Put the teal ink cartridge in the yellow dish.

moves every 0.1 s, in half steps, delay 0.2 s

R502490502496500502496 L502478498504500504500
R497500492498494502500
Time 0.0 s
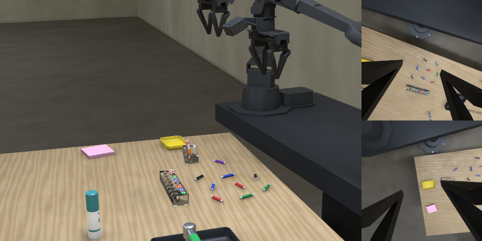C515 R521554679500600501533501406066 L553571609501600499533499406066

R492516479498486502496
R485536461498474500500
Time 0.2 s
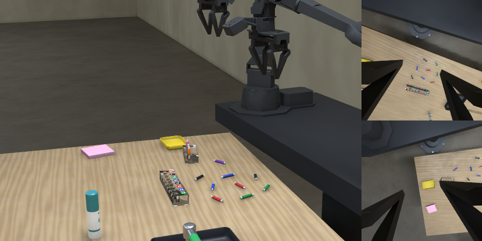C515 R521554679500600501533501406062 L553571609501600499533499406066

R480556447500466500496
R475568438500458500500
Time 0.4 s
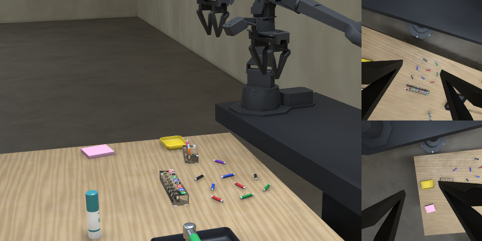C515 R521555677500600500537500407059 L553571609501600499533499406066

R472570430498454500496
R472570424498450500500
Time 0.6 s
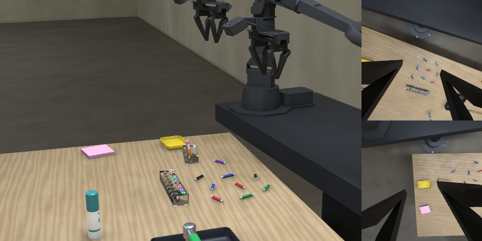C515 R519560673500600500546500411055 L553571609501600499533499406066

R472572422498450500496
R472570420496450502500
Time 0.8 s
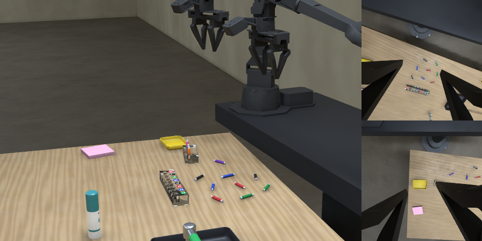C515 R517565668500600500557500418051 L553571609501600499533499406066

R471570418496450502496
R470570420496450502500
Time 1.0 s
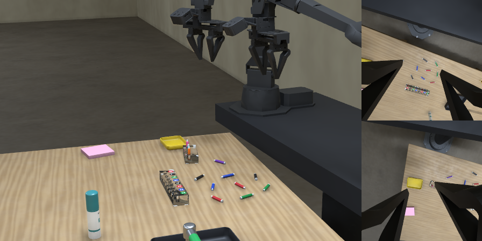C515 R515572663501600501568500427047 L553571609501600499533499406066

R470570420496450502496
R468570422496450502500
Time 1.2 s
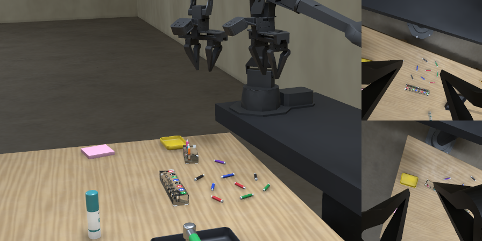C515 R512578657501600501578500437043 L553571609501600499533499406066

R466570422498450502496
R468572424498448502500
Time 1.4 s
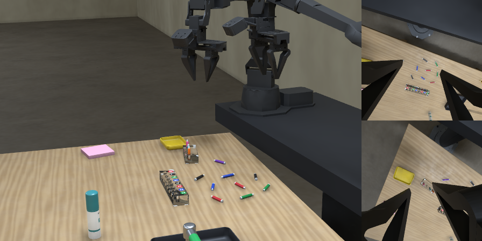C515 R510584651501600501586500448039 L553571609501600499533499406066

R468574424498448502496
R470574426496450502500
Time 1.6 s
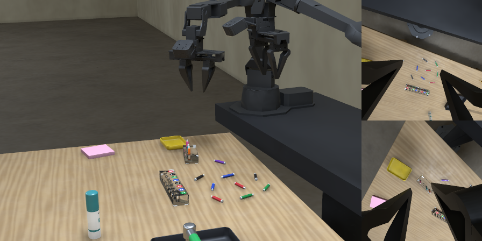C515 R507592644501600502593500464035 L553571609501600499533499406066

R472572426496450502500
R475568432496454502500
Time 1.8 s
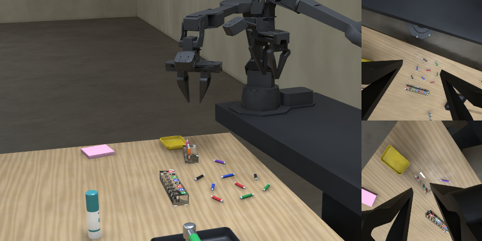C515 R506597641501600502597500475031 L553571609501600499533499406066

R477562440496460502500
R482552451496470502500
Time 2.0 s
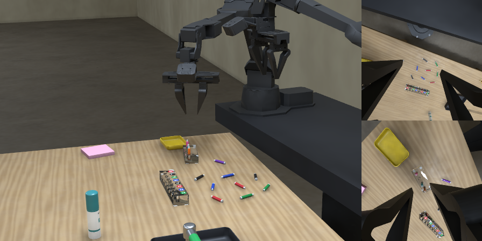C515 R503605634501600502600500491031 L553571609501600499533499406066

R485540459496484502500
R490522469
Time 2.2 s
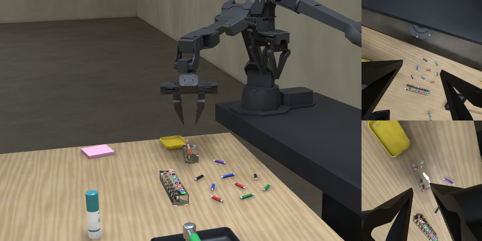C515 R502609631501600502600499499031 L553571609501600499533499406066

R492508479
hold
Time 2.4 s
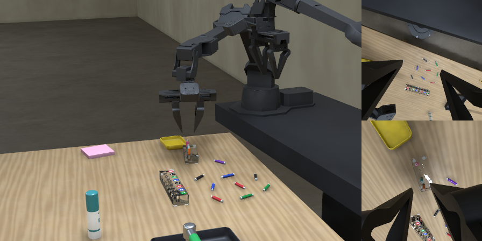C515 R501613629501600502600499503031 L553571609501600499533499406066

hold
R497488490496498502494
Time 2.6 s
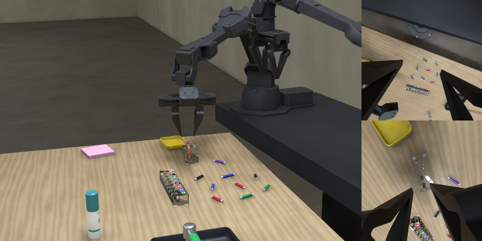C515 R501615628501600503600499503031 L553571609501600499533499406066

R502502496
R504520500496500500500
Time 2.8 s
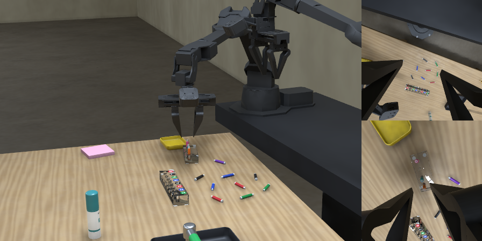C515 R501615628501600503600499504025 L553571609501600499533499406066

R506536504498500498500
R504538502
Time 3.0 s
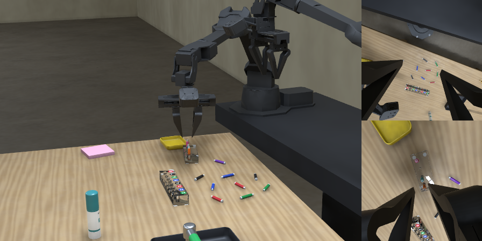C515 R501616628501600502600499504025 L553571609501600499533499406066

R502532502
R500528500
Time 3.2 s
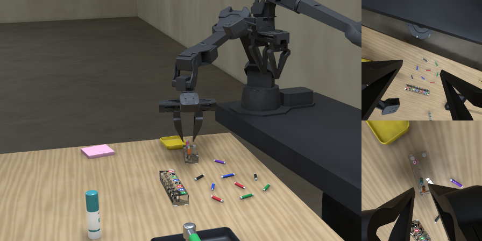C515 R501619628501600502600499504025 L553571609501600499533499406066

R498516500
hold
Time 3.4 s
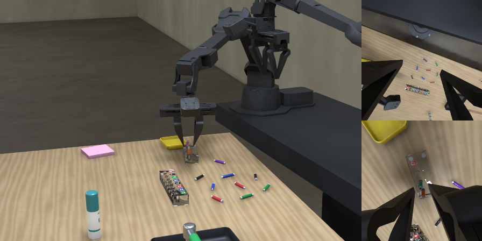C515 R502622629502600502600498504025 L553571609501600499533499406066

hold
R498496498496500500483
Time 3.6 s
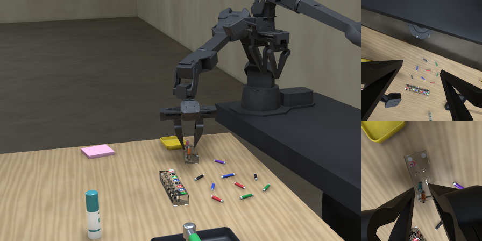C515 R502624629502600502600498504025 L553571609501600499533499406066

hold
hold
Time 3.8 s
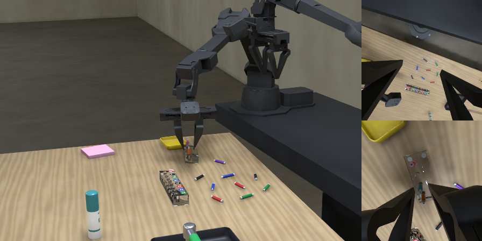C515 R502624629502600502600498504022 L553571609501600499533499406066

R500492500498500500497
hold
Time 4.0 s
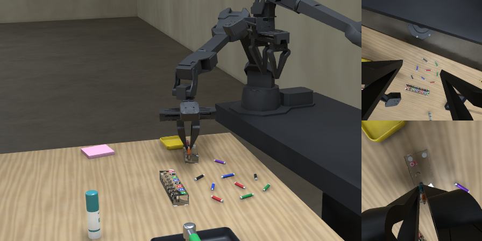C515 R501625629502600502600498504007 L553571609501600499533499406066

hold
hold
hold
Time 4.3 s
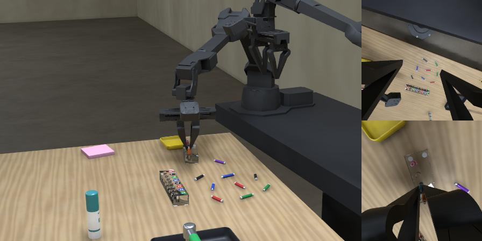C515 R501625629502600502600498504006 L553571609501600499533499406066

R498458494494500502500
R495428490490500505500
R495410488489500507500
R493396487
R491386489487500507500
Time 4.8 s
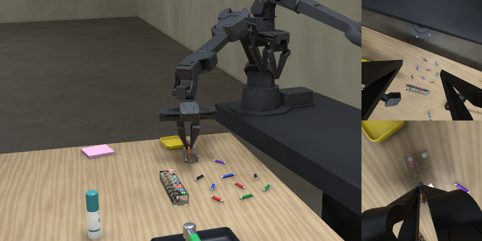C515 R501624629502600503600498504006 L553571609501600499533499406066

R492384495487500507500
R489392511478500506500
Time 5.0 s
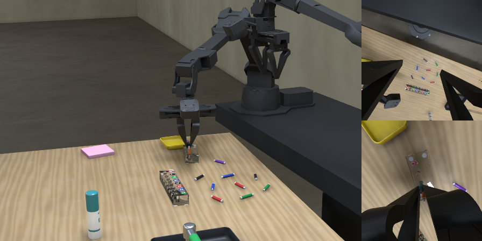C515 R501622629502600502600498504006 L553571609501600499533499406066

R484400531468500505500
R476416558458500503500
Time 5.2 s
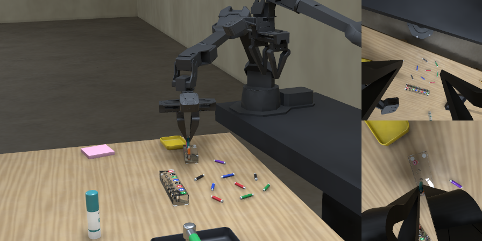C515 R501618629502600502600498504006 L553571609501600499533499406066

R468432581450502504500
R463450593444502502500
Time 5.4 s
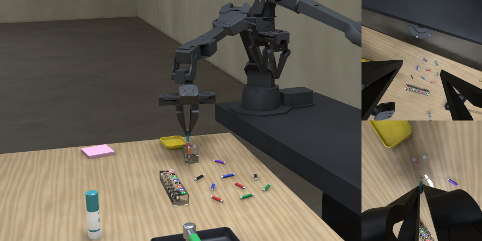C515 R501614631502600498600498505006 L553571609501600499533499406066

R460466597442504503500
R461482593442504503500
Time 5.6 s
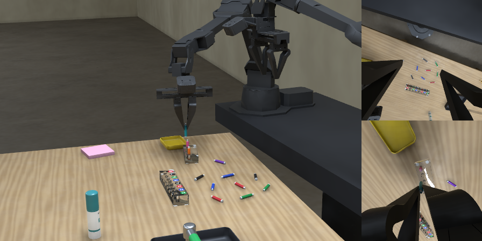C515 R499612636503599488600497505006 L553571609501600499533499406066

R463496587446506504500
R470514573454506502500
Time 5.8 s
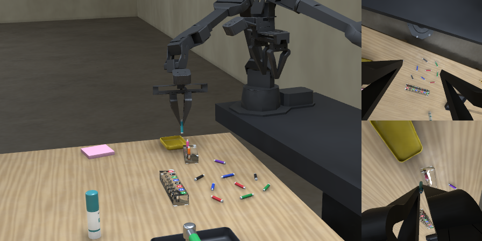C515 R497611644505597474600497507006 L553571609501600499533499406066

R476528558462508501500
R483530539472508500500
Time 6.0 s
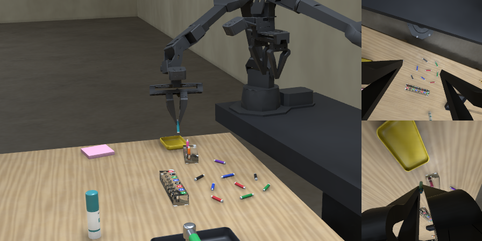C515 R494614653506591459600497507006 L553571609501600499533499406066

R486522525
R491510515490506501500
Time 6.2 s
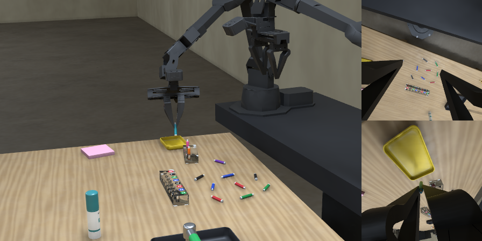C515 R493618656507588453600496507006 L553571609501600499533499406066

R494504506
hold
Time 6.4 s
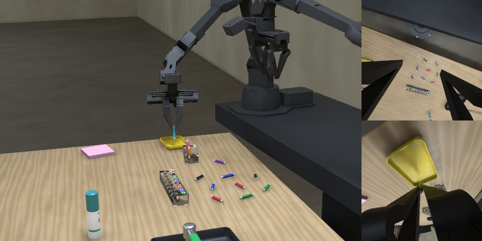C515 R492620659506585448600497506006 L553571609501600499533499406066

hold
R498512502
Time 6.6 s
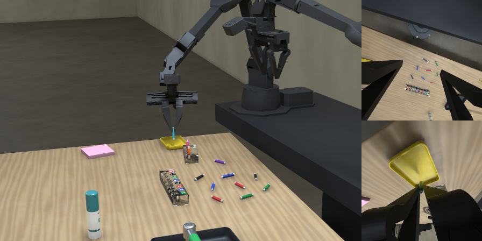C515 R491621660505584446600497505006 L553571609501600499533499406066

R498526502
R499536508
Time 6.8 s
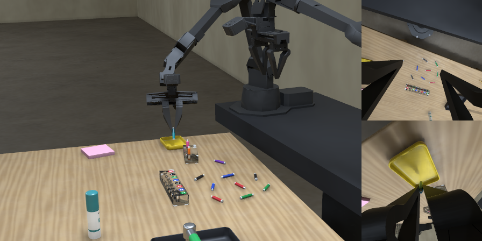C515 R491621660505584446600497505006 L553571609501600499533499406066

R499538512498502500500
R499530516
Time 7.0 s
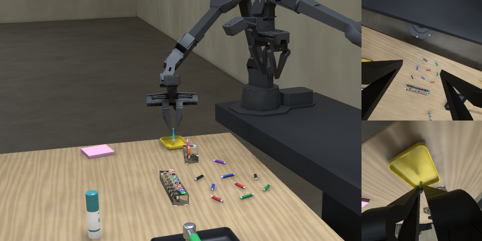C515 R491623660505584446600497505006 L553571609501600499533499406066

R499526516
R499526516
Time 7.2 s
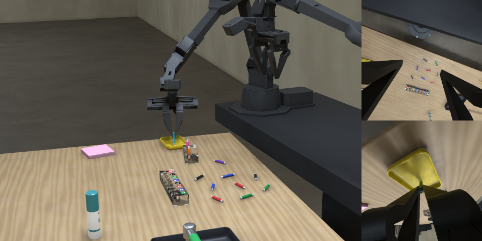C515 R491625660505584446600497505006 L553571609501600499533499406066

hold
hold
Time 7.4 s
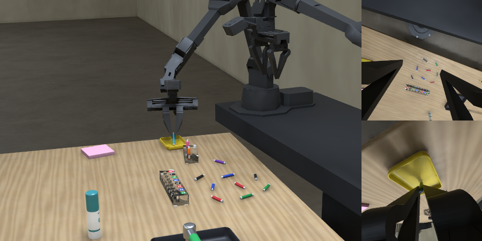C515 R491626661504583444600498505007 L553571609501600499533499406066

hold
R502514506502500498515
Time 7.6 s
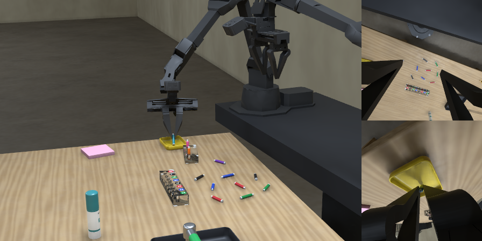C515 R491627661504583444600498504007 L553571609501600499533499406066

hold
hold
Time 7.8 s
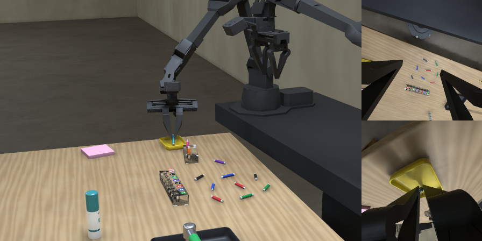C515 R491627662504583445600498504006 L553571609501600499533499406066

hold
R498492500
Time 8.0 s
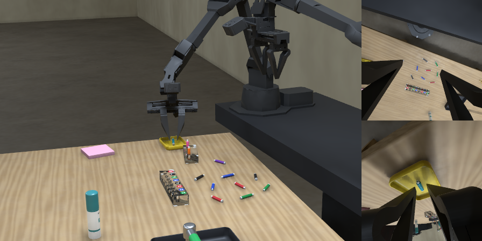C515 R491629662505584445600497505022 L553571609501600499533499406066

R494454494496500506500
R491412487493498511500
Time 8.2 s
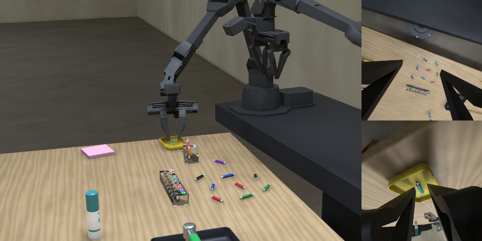C515 R491629662505584445600496505022 L553571609501600499533499406066

R491380489499498512500
R491356493509498513511
